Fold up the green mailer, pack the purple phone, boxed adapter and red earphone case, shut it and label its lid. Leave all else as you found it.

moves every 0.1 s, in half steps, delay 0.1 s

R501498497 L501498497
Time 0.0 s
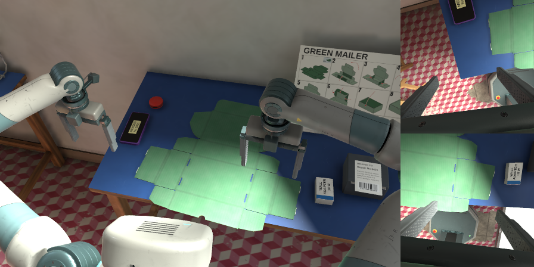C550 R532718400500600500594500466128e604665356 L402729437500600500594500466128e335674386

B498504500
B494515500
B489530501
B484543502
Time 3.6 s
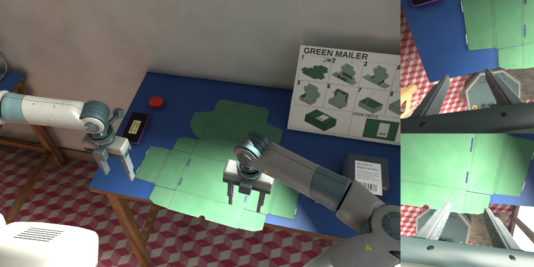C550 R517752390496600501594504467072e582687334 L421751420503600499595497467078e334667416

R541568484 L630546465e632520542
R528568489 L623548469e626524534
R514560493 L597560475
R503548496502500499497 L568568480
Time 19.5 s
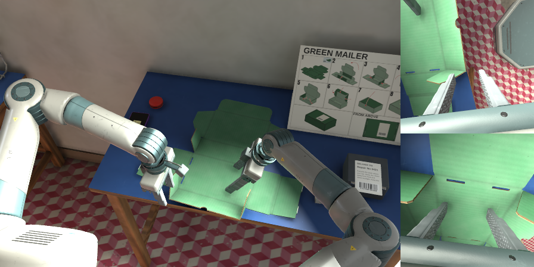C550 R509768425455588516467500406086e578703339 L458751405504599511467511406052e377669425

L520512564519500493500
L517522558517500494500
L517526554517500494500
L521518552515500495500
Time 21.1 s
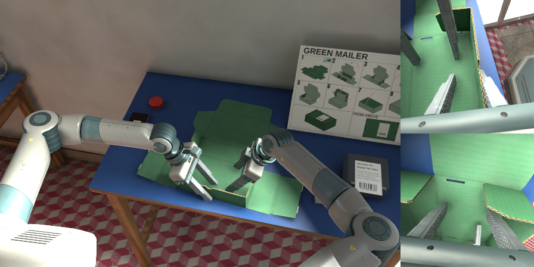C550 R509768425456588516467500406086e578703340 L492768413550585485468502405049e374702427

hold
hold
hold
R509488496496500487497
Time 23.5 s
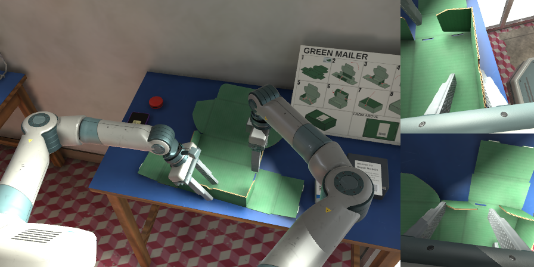C550 R530752434501600502466503406093e567682355 L492768414552584486468504405049e373702427

R482488444e518484478
R481496443e518490478
R480502441
R480510441
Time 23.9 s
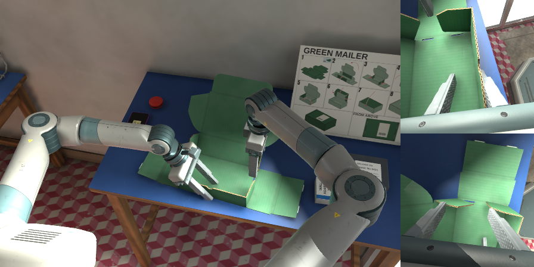C550 R528749426501600503466503406092e570680350 L492768414552584486468504405050e373703427

R481514443495500503486
R485520456
R488522470495500503491
R492520484
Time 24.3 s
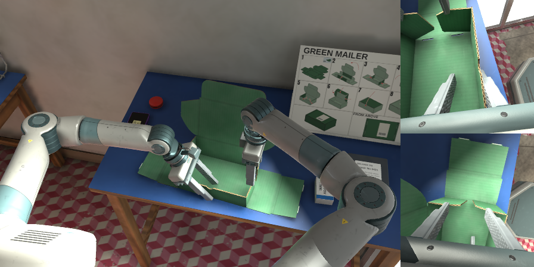C550 R525751418501600502466502406071e573680347 L492768414552584486468504405050e373703427

R494516492496500502493
R494516496
R495516498
hold
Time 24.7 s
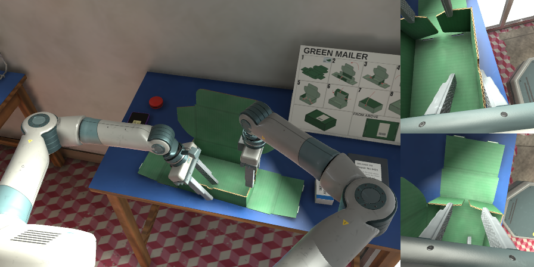C550 R524751417501600501466501406063e573681347 L492768414552584486468504405049e373703427

R497518499
hold
hold
hold
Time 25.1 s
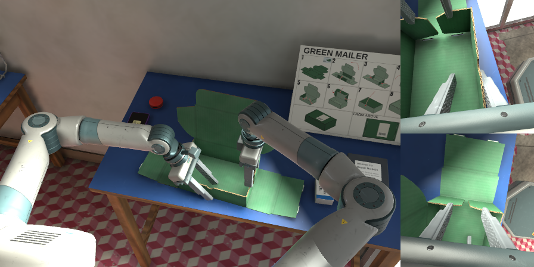C550 R523751417501600501465501406063e572681348 L492768414552584486468504405049e373703427

L488486488495502507500
L471442487496504511500e488452503
L457394490498504514500e482418504
L449362501501502515497e483394502
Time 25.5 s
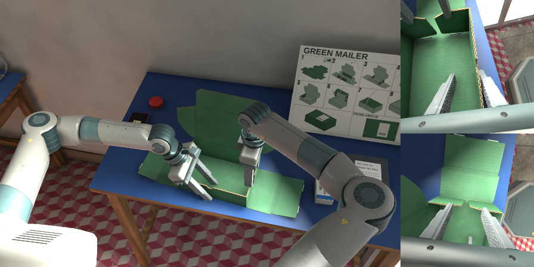C550 R523752417501600501466501406063e573680347 L490764413549586484467501406050e372697428

L440374514500492518500
L428402531494476521491
L410442553487452524500
L395476572481430525492
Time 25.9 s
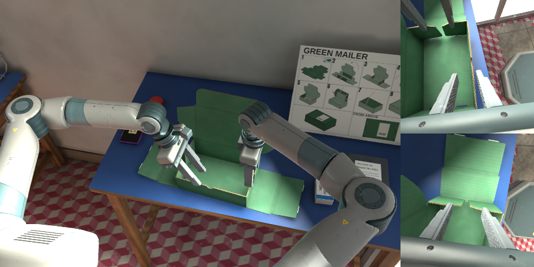C550 R523751417501600501466501406063e573681347 L480744416542590487474498403039e366683427

L383500584477416527500e425472488
L377510589476410528492e424476486
L375514590476408528500e428478484
L375516590476408528493e437484484
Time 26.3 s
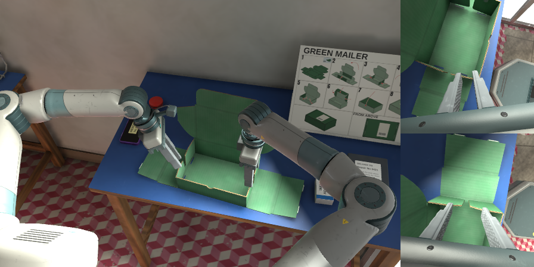C550 R523751417501600501466501406063e573680347 L461743429533594492521484403023e353678424

L378520587477408527500e448488485
L380528583478408528500
L389552574488412535500
L399576567501418542500
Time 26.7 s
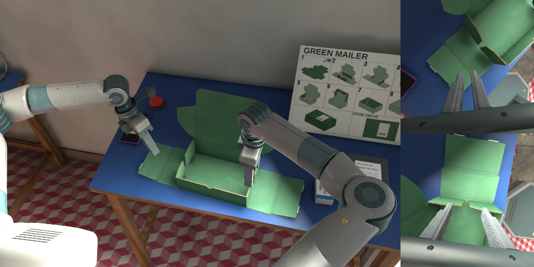C550 R523751417501600501466501406063e573680347 L441747443522597494569480430016e345677422

L422600550508432543500
L446608535510448538500e547516515
L471592519508468525500e543526515
L491568509504484513500e532524511
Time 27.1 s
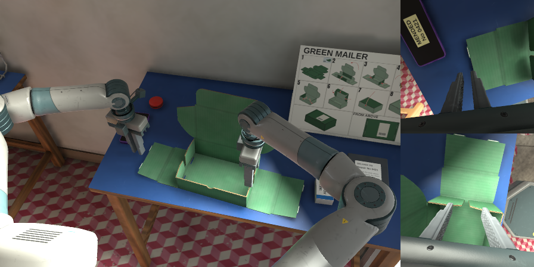C550 R523751417501600501465501406063e573680348 L428763452501600500592499461016e350679424

L501538502
L502518499
hold
hold
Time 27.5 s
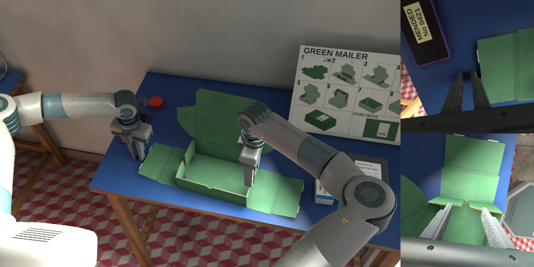C550 R523751417501600501466501406063e573680348 L427770452497600501594503465016e352681424

hold
hold
L503500496
hold
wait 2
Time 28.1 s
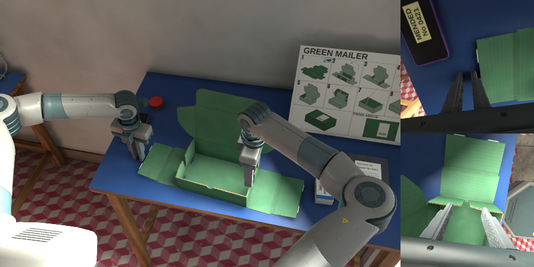C550 R523751417501600501466501406063e573680348 L428770452497600501594503465016e352681424

L501500497
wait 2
L509500496
L516500492
L520496490496500493500
L518486491493500481500
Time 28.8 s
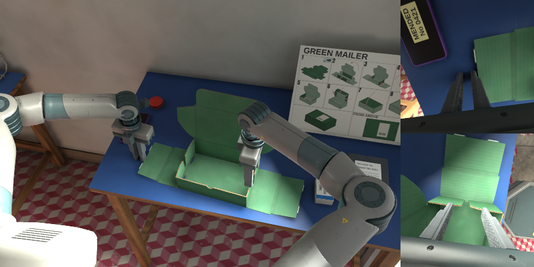C550 R523751417501600501466501406063e573680348 L430769451498600501594503465016e353681425

L524466490485500461500
L535446485479500443509
L555422480474500428500e409536473
L570408475472500425517e423540475
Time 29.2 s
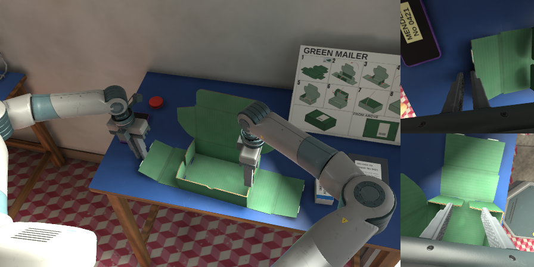C550 R523751417501600501466501406063e573680348 L434762449523597491591475467024e341685422

L582404471478500437500e457524485
L587408468487500460509e495506498
L592422466e532486511
L598438463498500492507e559480520
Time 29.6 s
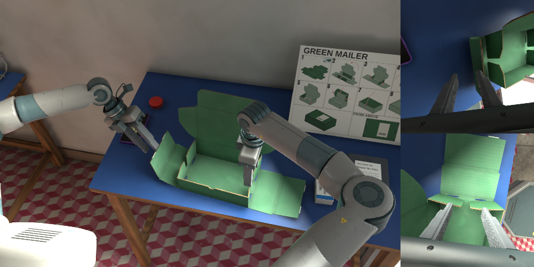C550 R523751417501600501466501406063e573680348 L447748445549586482580448470040e337687421

L598460463e569482522
L596478464499500498503e575484521
L588496466
L577510471500500500510
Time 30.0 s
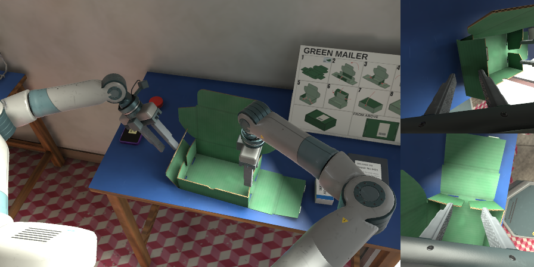C550 R523751417500600501466501406063e573681348 L462743439550585482579447470050e348683424

L562526476499500498500
L548540481498500496509
L539550483496500491500
L531552487495500489491
